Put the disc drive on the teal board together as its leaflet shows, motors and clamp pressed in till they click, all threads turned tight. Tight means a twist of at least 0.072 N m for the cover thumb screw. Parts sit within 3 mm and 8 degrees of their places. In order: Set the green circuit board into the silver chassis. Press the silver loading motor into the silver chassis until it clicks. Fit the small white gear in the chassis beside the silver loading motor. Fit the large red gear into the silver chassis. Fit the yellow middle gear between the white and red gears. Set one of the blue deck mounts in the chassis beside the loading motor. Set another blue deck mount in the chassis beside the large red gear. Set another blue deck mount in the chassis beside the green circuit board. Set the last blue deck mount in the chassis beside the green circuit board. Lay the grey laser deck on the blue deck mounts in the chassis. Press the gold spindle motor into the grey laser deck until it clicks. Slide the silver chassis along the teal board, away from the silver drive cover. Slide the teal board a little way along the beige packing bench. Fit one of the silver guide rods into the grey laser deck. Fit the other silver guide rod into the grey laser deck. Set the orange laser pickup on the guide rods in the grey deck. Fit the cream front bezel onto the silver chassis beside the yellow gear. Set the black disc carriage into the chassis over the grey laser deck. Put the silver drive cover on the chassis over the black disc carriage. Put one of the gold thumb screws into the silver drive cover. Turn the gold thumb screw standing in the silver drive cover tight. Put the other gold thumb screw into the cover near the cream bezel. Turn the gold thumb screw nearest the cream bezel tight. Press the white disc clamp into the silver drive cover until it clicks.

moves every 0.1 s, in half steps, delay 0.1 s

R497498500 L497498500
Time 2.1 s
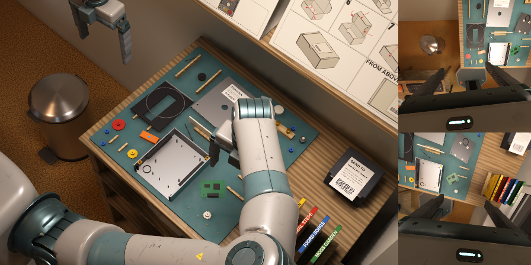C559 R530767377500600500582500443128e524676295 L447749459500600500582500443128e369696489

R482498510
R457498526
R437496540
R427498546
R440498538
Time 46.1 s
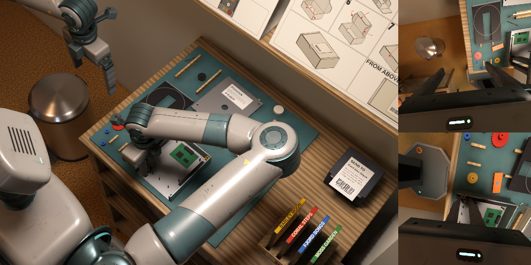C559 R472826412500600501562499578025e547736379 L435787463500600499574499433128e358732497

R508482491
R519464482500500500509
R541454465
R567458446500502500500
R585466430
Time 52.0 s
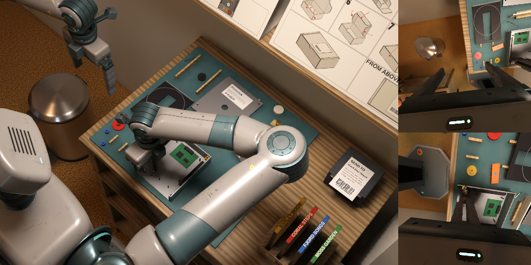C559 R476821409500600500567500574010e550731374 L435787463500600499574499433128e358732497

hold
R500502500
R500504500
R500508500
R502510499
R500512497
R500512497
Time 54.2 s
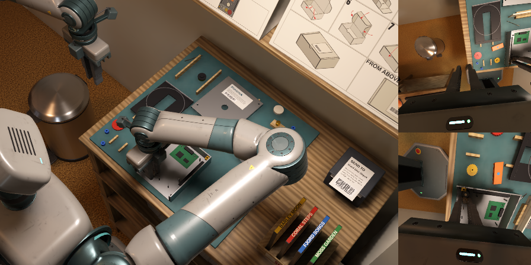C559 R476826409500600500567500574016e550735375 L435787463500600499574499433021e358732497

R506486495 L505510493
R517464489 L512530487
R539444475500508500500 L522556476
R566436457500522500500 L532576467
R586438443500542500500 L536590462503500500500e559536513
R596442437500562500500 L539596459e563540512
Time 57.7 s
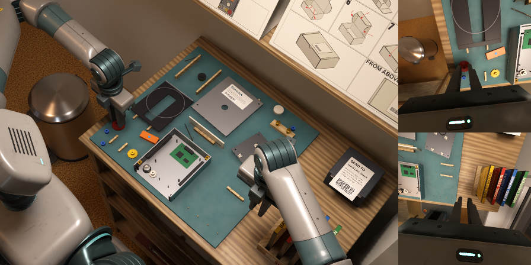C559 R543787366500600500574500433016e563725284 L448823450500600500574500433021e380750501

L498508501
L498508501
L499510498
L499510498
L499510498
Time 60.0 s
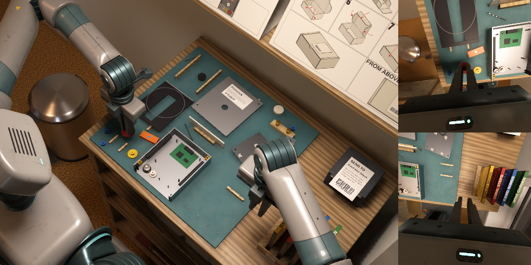C559 R543787366500600500574500433016e563725284 L460816434500600500575500434011e407744496

L581494389
L581494389
L580496390
L580500390
L567516406
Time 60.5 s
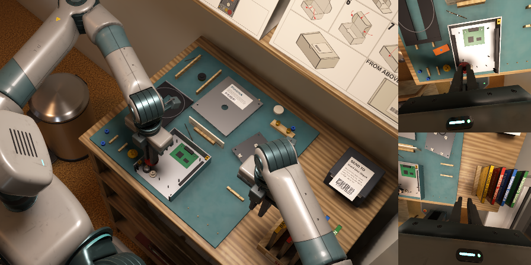C559 R543787366500600500574500433016e563726284 L478815410499600500575501434011e437742480

L550534432
L527538461
L510526484
hold
hold
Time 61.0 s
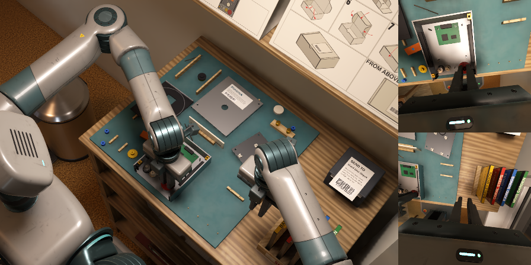C559 R543787366500600500574500433016e563726284 L487821399500600500575500434011e447747473

hold
hold
hold
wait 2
L497500500
L496502501500502500500
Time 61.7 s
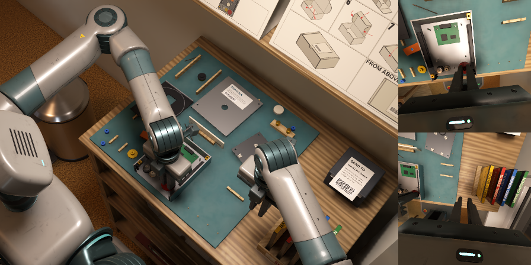C559 R543787366500600500574500433016e563726284 L487821398500600500575500434011e447747473

L496506501
L496508501
L497510500
L497510500502500499500
L498512501
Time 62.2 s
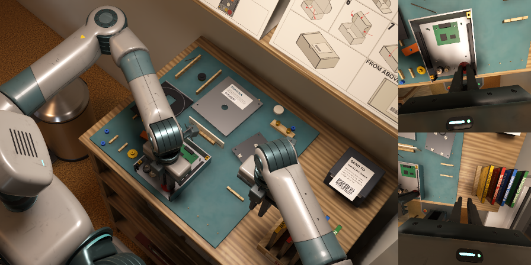C559 R543787366500600500574500433016e563726284 L487823399500600500574500433011e447748473

L498512501
L498512501
L498512501
L498510501
hold
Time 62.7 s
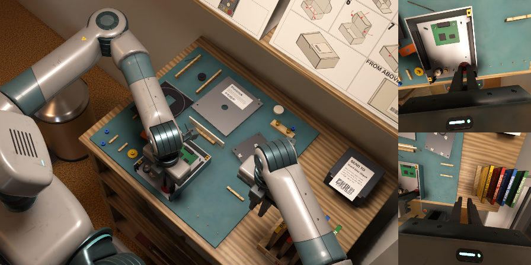C559 R543787366500600500574500433016e563726284 L487826399500600500574500433011e447750473

hold
R497498500 L497498500
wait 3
L497498500500500500510
hold
hold
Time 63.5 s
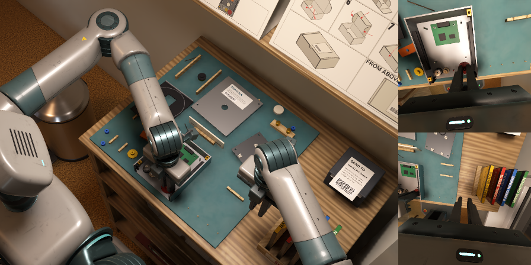C559 R543787366500600500574500433016e563726284 L487826399500600500574500433021e447750473

hold
L497496500
L494480505
L486460512
L466446531
L443442551
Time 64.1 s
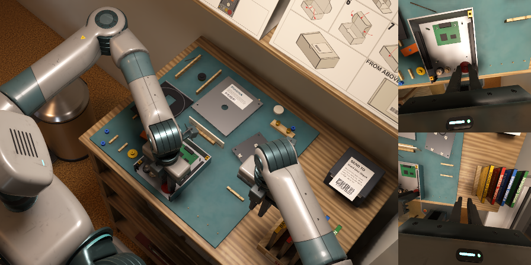C559 R543787366500600500574500433016e563726284 L486822400500600500574500433021e445746475

L426450568
L417458578
L414468581
L414474581e385482559
L422504572
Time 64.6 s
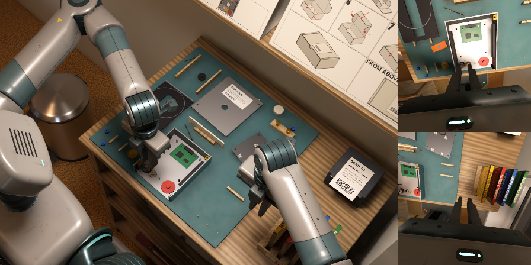C559 R543787366500600500574500433016e563726284 L470812415501600500574499433021e423741489

L435538560
L456564538
L477566519
L490546506
L496524501
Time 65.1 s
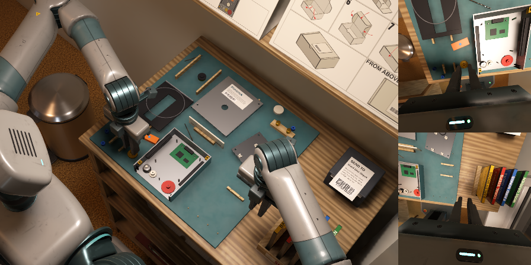C559 R543787366500600500574500433016e563726284 L460821425500600500574500433021e411749494

hold
hold
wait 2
L500500500
L501504502500498500500
L500506500
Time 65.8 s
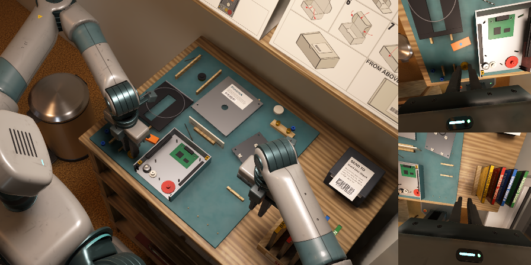C559 R543787366500600500574500433016e563726284 L460823425500600500574500433021e411750494

L500508500
L499510498
L497510500
L497510500
L497508500
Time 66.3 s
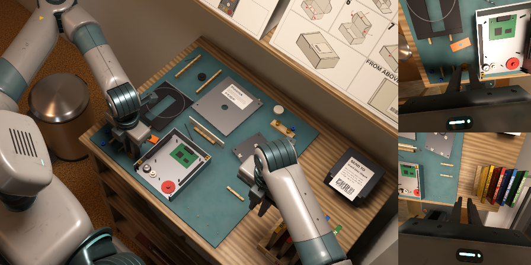C559 R543787366500600500574500433016e563726284 L460825425500600500575500434021e412752494

hold
hold
hold
L497500500500500500479
hold
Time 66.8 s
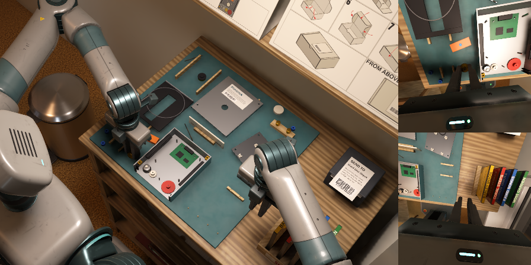C559 R543787366500600500574500433016e563726284 L460826425500600500575500434012e412753494

hold
hold
L497496500
L497474500
L499446498
L508418491e509436492
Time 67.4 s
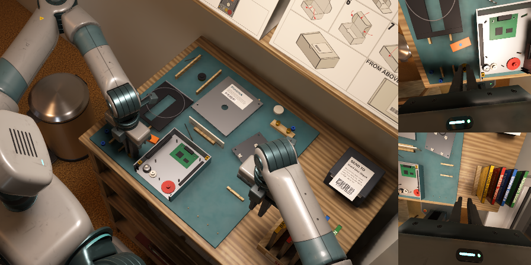C559 R543787366500600500574500433016e563726284 L460823425500600500575500434010e412750494

L519406479
L541434455
L562478434
L576520420500502500500
L580540419
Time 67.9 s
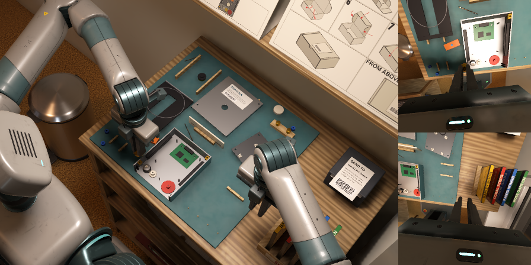C559 R543787366500600500574500433016e563726284 L470813415499600501575501433010e426742487

L568546429e592528448
L550544444
L530530467
L513514484499500498500
hold
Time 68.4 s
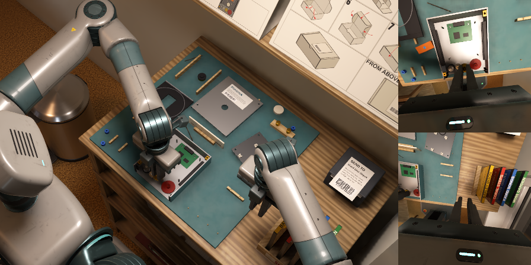C559 R543787366500600500574500433016e563726284 L481821405500600501574501433010e440746478

hold
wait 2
L496502498
L496504498
L494508500
L497510500
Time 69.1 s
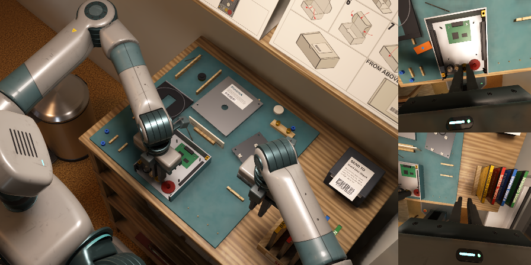C559 R543787366500600500574500433016e563726284 L481821404500600500574500433010e440747478

L497512500
L497512500
L497510500
L497510500
L498510501
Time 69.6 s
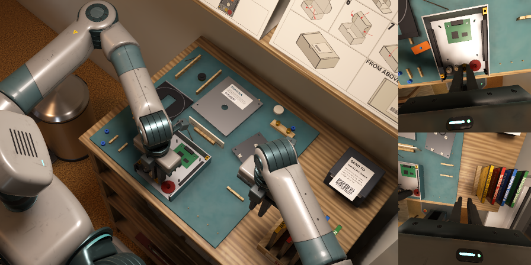C559 R543787366500600500574500433016e563726284 L480824404500600500574500433010e440749478

L498510501
L497508500
hold
hold
L497498500
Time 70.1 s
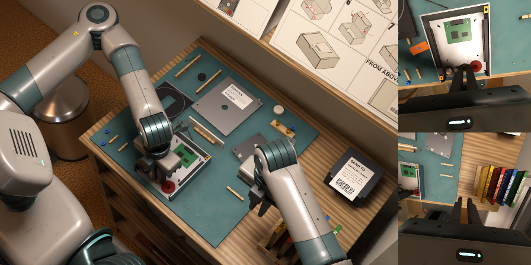C559 R543787366500600500574500433016e563726284 L480826404500600500574500433010e440750478

hold
hold
hold
L497498500500500500510
L497498500500500500506
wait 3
L497480500
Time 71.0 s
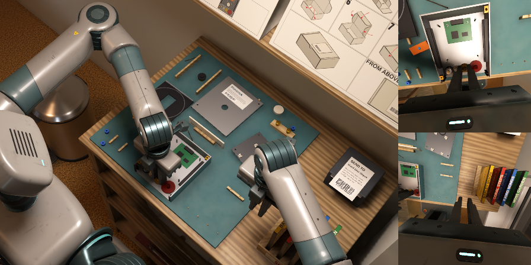C559 R543787366500600500574500433016e563726284 L480825404500600500574500433016e440750479

L496454501
L479436518502494499500
L456434540502486499500
L432456563500458500500
L419484574500424500500
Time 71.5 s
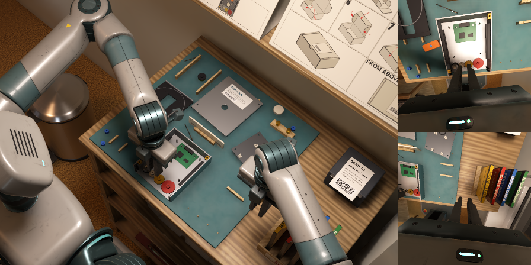C559 R543787366500600500574500433016e563726284 L475815410500600501580500440016e433743483

L414508578500398500500e387498562
L413518579500386500500e379506558
L413520579500382500500e372510553
L411522578498382501500e367512544
L411522578498386501500
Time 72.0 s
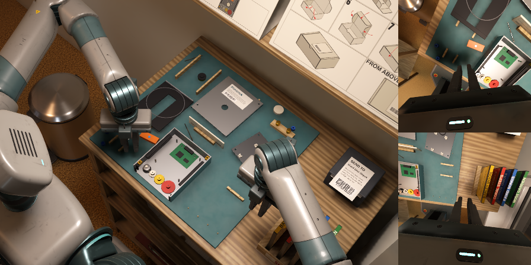C559 R543787366500600500574500433016e563726284 L456818427500600500598500518016e406744496

L413522579500392500500
L420524573501420502500
L433528560501454502500
L454522539
L477512519
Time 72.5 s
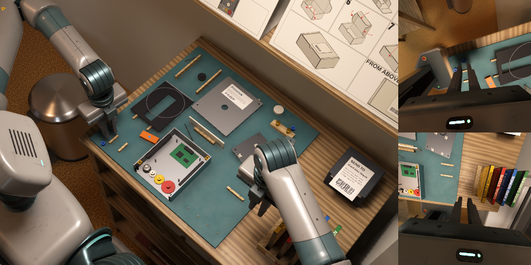C559 R543787366500600500574500433016e563726284 L441824442500600500576500565016e380749500

hold
hold
hold
L499498498500500500506
L498500501
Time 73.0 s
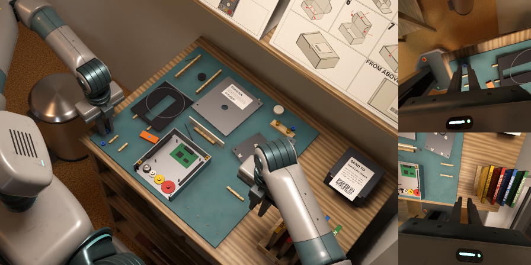C559 R543787366500600500574500433016e563726284 L440824443500600500576500565022e379749500

L500504503502502499500
L500508503
L500510500
L499510498
L499510498
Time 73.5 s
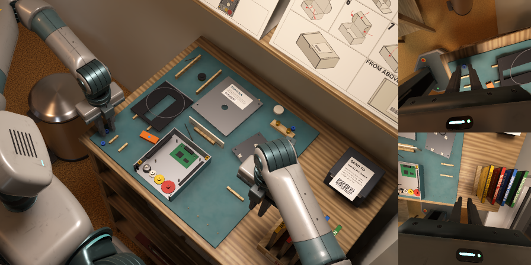C559 R543787366500600500574500433016e563726284 L440826443500600501576500565022e379750501

L499508498
hold
hold
hold
L497498500499500498478
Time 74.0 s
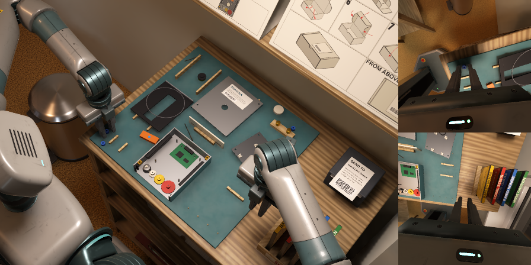C559 R543787366500600500574500433016e563726284 L440827443500600501576500565022e379751501

hold
hold
hold
L502492499
L509474492e519476497
